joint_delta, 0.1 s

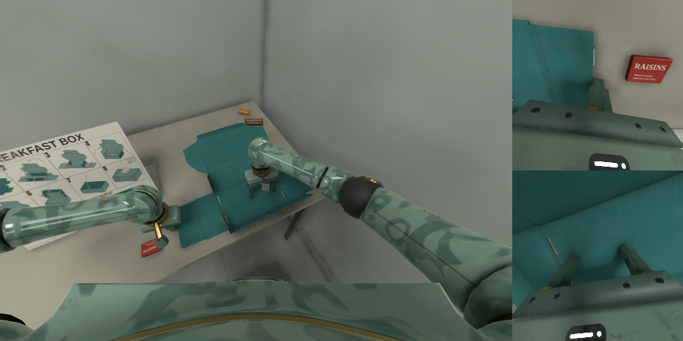R joints 55 4 -70 64 89 -113 71, 449 -25 16, -15 -5 -99, -35 94 0, 80. L joints 49 63 -86 121 72 -83 105, 310 286 17, 3 3 -100, -27 96 2, 0. Torso joints 364. Base. Head 0 54. Camera 127 1 610, 58 0 -81, 0 -100 0

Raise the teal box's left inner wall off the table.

R491499505483495520471501 L477516499562385488573500 B500500500
